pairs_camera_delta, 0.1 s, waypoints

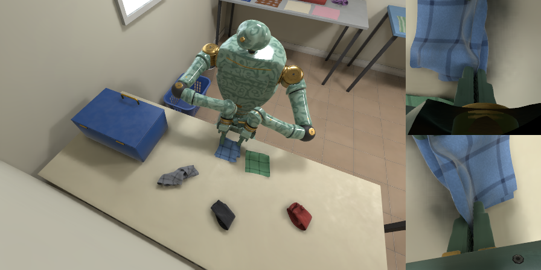R 116 39 1096, -11 89 44, -36 38 -85, 3. L 211 47 1077, -31 69 65, 39 -53 75, 3. Base. Camera 960, 1 -56 -83

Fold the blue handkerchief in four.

R: position x=+4 y=-2 z=+13 rotation rx=+0.1 ry=+0.0 rz=-0.1 grip=+1 | L: position x=+3 y=-2 z=+16 rotation rx=+1.0 ry=+0.5 rz=+0.1 grip=+1 | base forward=+0 left=+0 turn_left=+0.0
